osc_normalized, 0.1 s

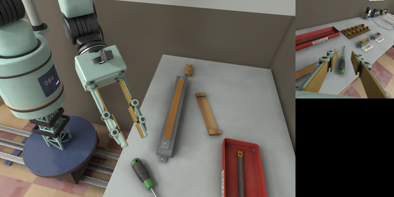R 681 -330 157, 61 -56 -56, -68 -74 0, 47. Camera 815 -641 600, -20 70 -68, 96 27 -1

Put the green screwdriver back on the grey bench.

done
